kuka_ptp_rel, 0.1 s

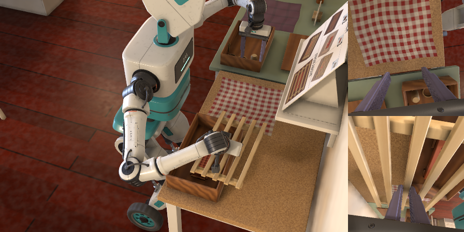R joints 45 66 -25 107 -68 91 -50, 417 -242 162, 4 64 -77, -100 6 0, 15. L joints 87 68 -65 121 -78 110 -35, 359 300 165, 0 -1 -100, -100 1 0, 76. Torso joints 291. Base. Camera 650 -1262 1412, -28 63 -72, 93 37 -4

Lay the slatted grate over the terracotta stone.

R: PTP_REL {A1 -4.81, A2 4.67, A3 2.33, A4 4.56, A5 2.92, A6 -3.65, A7 -0.73}
R: GRIP(0.0)
L: PTP_REL {A1 -0.03, A2 -0.01, A3 -0.02, A4 -0.06, A5 -0.03, A6 -0.01, A7 -0.06}
